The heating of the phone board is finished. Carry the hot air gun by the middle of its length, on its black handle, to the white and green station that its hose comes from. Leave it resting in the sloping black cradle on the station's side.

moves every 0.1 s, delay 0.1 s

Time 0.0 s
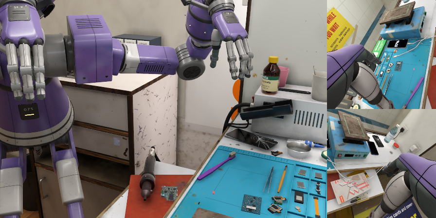C520 R441543398500600500532500405096t515488623i521606624m504606625r487607622e363508395 L537550454500600500467500594096t515512623i521394624m504394625r487393622e521560520

hold
L500501500500501500500
L498505499502504499500
L495512498504509497500
L492520496507515496500e498502504
L489528496509522495500e496504508
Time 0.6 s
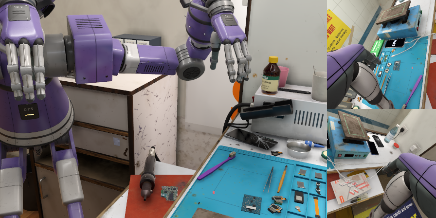C520 R441543398500600500532500405096t515488623i521606624m504606625r487607622e363508395 L535553454503600504476497597096t515512623i521394624m504394625r487393622e520561521

L486534497510528495500e495505510
L482540498510533495500e494505511
L478545500510538496500e493505513
L474546503509540498500e493502513
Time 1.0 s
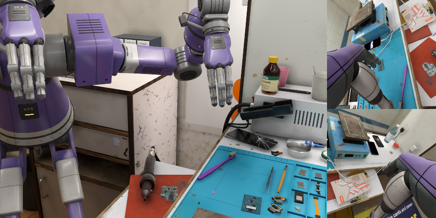C520 R441543398500600500532500405096t515488623i521606624m504606625r487607622e363508395 L529568453516598514518483597096t515512623i521394624m504394625r487393622e518563525

L470548507508543500500e492501515
L468547510505543502500e491500516
L465545512502543505500e490498518
L463541515500540507500e490495518
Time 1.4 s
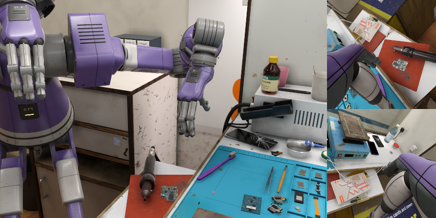C520 R441543398500600500532500405096t515488623i521606624m504606625r487607622e363508395 L517588457524596511571475566096t515512623i521394624m504394625r487393622e515563532

L462536516498537508500e491493516
L463530517496533509500e491492515
L466523516495528510500e492491514
L469519516494524510500e493489510
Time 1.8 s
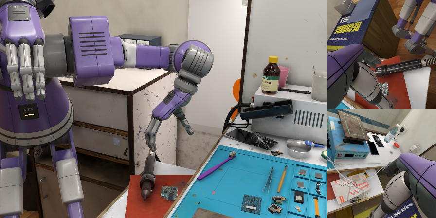C520 R441543398500600500532500405096t515488623i521606624m504606625r487607622e363508395 L501603463515599498596486522096t515512623i521394624m504394625r487393622e511559539

L474514513495519509500e495491508
L480509510496514507500e496494507
L486505507497509505500e497497504
L493502503498504503500e499496501
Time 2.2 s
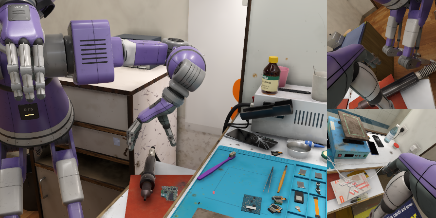C520 R441543398500600500532500405096t515488623i521606624m504606625r487607622e363508395 L490608469501599489600498497096t515512623i521394624m504394625r487393622e509557542

L498501501e500498499
hold
hold
hold
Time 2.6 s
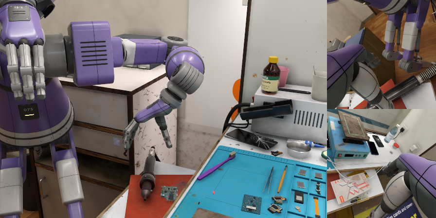C520 R441543398500600500532500405096t515488623i521606624m504606625r487607622e363508395 L489609469499599488600500495096t515512623i521394624m504394625r487393622e509556542

L500507499t500496501i500504501m500504500r500505500
L500514498t500490501i500510501m500510500r500510500
L501518497t500489501i500512501m500512500r500512500
L501519497t500488500i500512500m500512500r500512500
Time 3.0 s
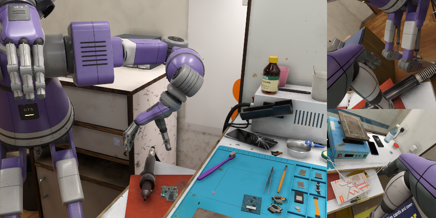C520 R441543398500600500532500405096t515488623i521606624m504606625r487607622e363508395 L489612469499599488600500495090t515505624i521402626m504400625r488400622e510556541

L501520497t500488500i500511500m500512500r500512500
L500520497501500500500t500488500i500511500m500512500r500512500
L500519498t500487500i500512500m500512500r500512500
L500516498t500498500i500500499m500500499r500505500
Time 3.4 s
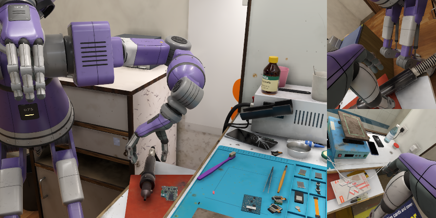C520 R441543399500600500532500405096t515488623i521606624m504606625r487607622e363508395 L489621467499599489600500495061t515491624i521416626m504415625r488415622e512556538

L500513499t500491500i500504500m500502500r500505500
L500510499t499500500m500502500r500502500
L500508499t500497500i500505500r500504500
L500506499t500498500i500504500m500505500
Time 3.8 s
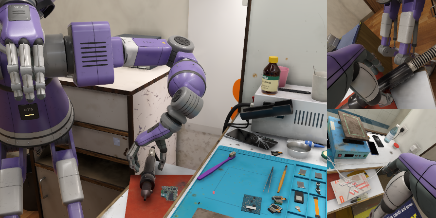C520 R441543398500600500532500405096t515488623i521606624m504606625r487607622e363508395 L489626467499599489600500495050t515485624i521421625m504419625r488421622e513556536

Lt501493500i500503500m500501500
L500501500t501483497i500509499m500504499
Lt500498500i500502500m500501500
Lt500492498i500506499m500505499r500507500
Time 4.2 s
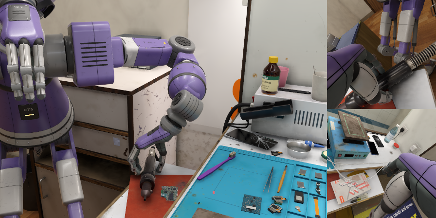C520 R441543398500600500532500405096t515488623i521606624m504606625r487607622e363508395 L489627467499599489600500495035t516475624i521427625m504423625r488423622e514556536

Lt501485496i500510498m500508499r500508500
Lt502473491i499517496m500511498
Lr500505499
L500497500t502476492i499517496m500507499r500506498
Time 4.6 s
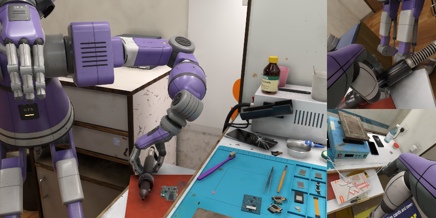C520 R441543398500600500532500405096t515488623i521606624m504606625r487607622e363508395 L489627467499599489600500495026t516471623i521430625m504429624r487429622e514556535

L500492500t502476492m500508499
L500484500t502475491i500518495m500508498e497499505
L500474500r501503500e496498506
L500467500500500500500e495500507
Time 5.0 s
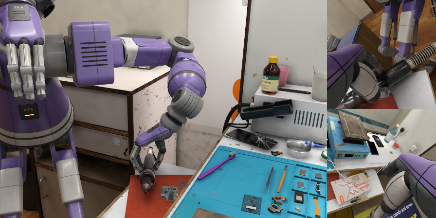C520 R441543398500600500532500405096t515488623i521606624m504606625r487607622e363508395 L489623467499599489600500495026t516472623i520431625m504431625r487431621e512556537

L499464500e496500505
L500471500
L500486500
hold
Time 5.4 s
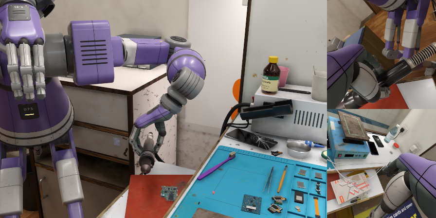C520 R441543398500600500532500405096t515488623i521606624m504606625r487607622e363508395 L489610467500599488600500495026t516472623i521431625m504431624r488431622e511556539

hold
hold
hold
hold
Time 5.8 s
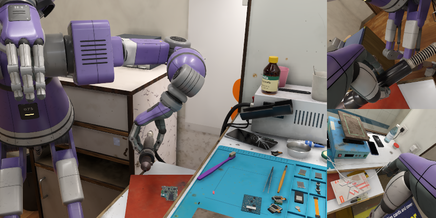C520 R441543398500600500532500405096t515488623i521606624m504606625r487607622e363508395 L489610467499599488600500495026t516472623i521431625m504431624r488431622e511556539

L505490501499497499500
L512480503498492497500
L520472505497488495500
L527468506496485494500
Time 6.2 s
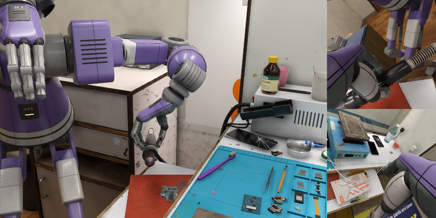C520 R441543398500600500532500405096t515488623i521606624m504606625r487607622e363508395 L493604467503599486600497502026t516472623i521431625m504431624r488431622e508557543

L534468506496483494500t501473490m501506498r500503499
L536471506496483494500e491501509
L538474506496484494500e493499508
L539476506496484494500
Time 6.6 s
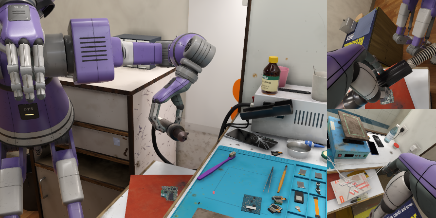C520 R441543398500600500532500405096t515488623i521606624m504606625r487607622e363509395 L508592469515597482596490527026t516472623i521431625m504431624r488431621e503559548

L541478506495484494500
L541480507496483493500
L541482507496483493500
L542483508496484493500e500496501
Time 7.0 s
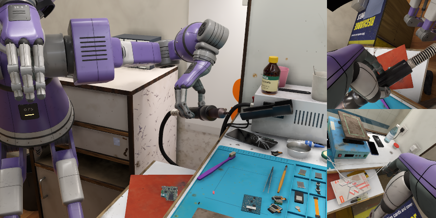C520 R441543398500600500532500405096t515488623i521606624m504606625r487607622e363508395 L526582471528594480585485550026t516472623i521431625m504431624r488431621e503560548

L543484509496484493500
L543485510496483494500
L543487511495483493500t500474490r500502500
L543489512496483493500
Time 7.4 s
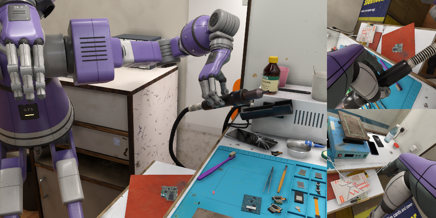C520 R441543398500600500532500405096t515488623i521606624m504606625r487607622e363508395 L544576475540590482569483570026t516472623i521431625m504431624r488431621e503559548

L543490514496483493500
L541492516496484494500e500499500
L535495517496486494500e498499502
L528498517497488495500e498500502
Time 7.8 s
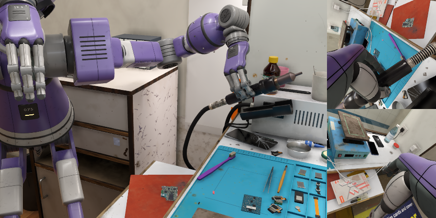C520 R441543398500600500532500405096t515488623i521606624m504606625r487607622e363508395 L563572481552585487549483586026t516472623i521431625m504431624r488431622e504559548

L521499515498491496500e497500503
L514500512499494497500e496502503
L507500507500497498500
L502500503500499499500
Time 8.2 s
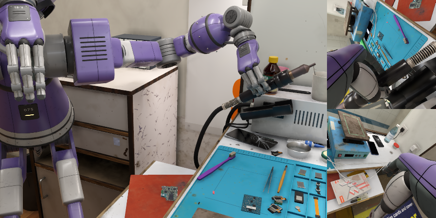C520 R441543398500600500532500405096t515488623i521606624m504606625r487607622e363508395 L571572486557582491538484591026t516472623i521431625m504431624r488431622e503559548

hold
Lt499474490r500503500
hold
L500501502
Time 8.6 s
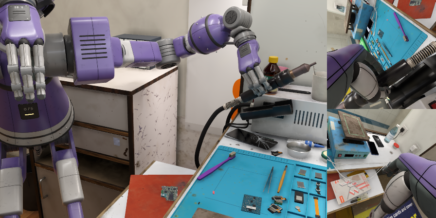C520 R441543398500600500532500405096t515488623i521606624m504606625r487607622e363508395 L572572487558581491537484591026t516472623i521431625m504431624r488431622e503560549

L502505506
L505510510t498474490r500504499
L506514510
L506516507501501500500
